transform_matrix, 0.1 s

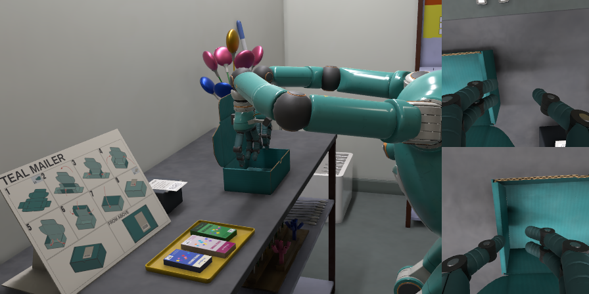R 585 -90 104, 0 -1 -100, 0 100 -1, 25, tips 0 -22 145, 12 21 147, -12 21 147. L 562 177 135, 0 0 -100, 13 99 0, 45, tips 0 31 146, 12 -30 147, -12 -30 147. Base. Camera 78 1544 593, 37 -89 -28, -93 -37 -6
right matrix: -1.000 -0.005 -0.004 0.585 -0.005 1.000 -0.012 -0.090 0.004 -0.012 -1.000 0.104; gripper: 0.025; thumb: 0.000 -0.022 0.145; index: 0.012 0.021 0.147; middle: -0.012 0.021 0.147
left matrix: -0.991 0.131 -0.003 0.562 0.131 0.991 -0.003 0.177 0.003 -0.003 -1.000 0.135; gripper: 0.045; thumb: 0.000 0.031 0.146; index: 0.012 -0.030 0.147; middle: -0.012 -0.030 0.147
base: 0.000 0.000 0.000

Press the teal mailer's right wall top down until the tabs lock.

right matrix: -1.000 -0.005 -0.004 0.584 -0.005 1.000 -0.012 -0.091 0.004 -0.012 -1.000 0.105; gripper: 0.026; thumb: 0.000 -0.022 0.146
left thumb: 0.000 0.032 0.146; index: 0.012 -0.031 0.147; middle: -0.012 -0.031 0.147
